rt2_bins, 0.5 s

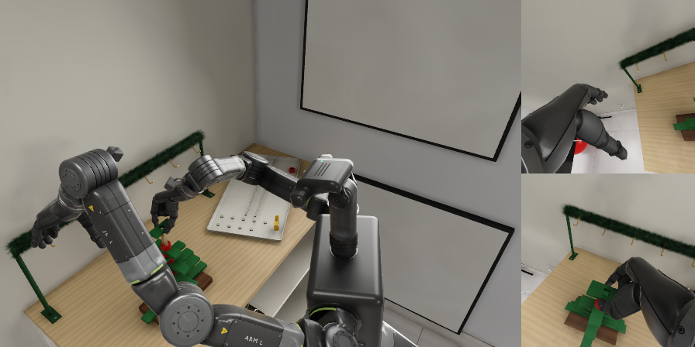R 536 -25 313, 15 39 -91, 93 -37 -1, 14, tips 15 26 124, 15 65 125, 6 45 63, -10 42 56, -22 41 51. L 594 203 478, 0 0 -100, -100 0 0, 96, tips 15 12 123, 21 -106 124, 4 -106 125, -13 -107 122, -28 -104 102. Base. Camera 90 654 1031, 18 -79 -58, -98 -21 -2

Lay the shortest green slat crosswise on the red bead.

0 128 129 120 129 126 128 255 128 128 128 128 128 128 128 128 128 128 128 128 128 128 128 128 128 128 128 128 128 0 128 128 128 128 128 128 128 128 128 128 128 128 128 128 128 128 128 128
